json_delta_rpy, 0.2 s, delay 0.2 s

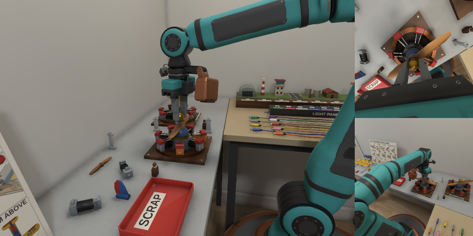R 318 295 118, 0 0 -100, 46 -89 0, 26. Camera -307 548 341, 88 -34 -32, -37 -93 -3

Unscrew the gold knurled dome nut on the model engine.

{"arm": {"position": {"x": -0.5, "y": -0.4, "z": 0.0}, "rotation": {"roll": 0.2, "pitch": 0.0, "yaw": -6.8}, "grip": 0.38}}
